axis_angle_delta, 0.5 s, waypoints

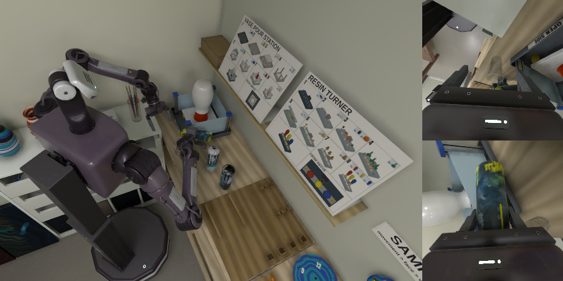R 531 -158 143, 77 22 -60, -57 -15 -80, 65. L 481 30 162, -18 -47 -86, 97 -23 -8, 110. Base. Camera -220 -591 1174, 58 25 -78, 50 -86 9

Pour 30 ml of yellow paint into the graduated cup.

right position: -0.1 -0.1 -0.7; rotation: -0.68 -0.73 -0.04 9.7; gripper: 5.5
left position: 0.0 0.0 0.0
base: 0.0 0.0 0.0
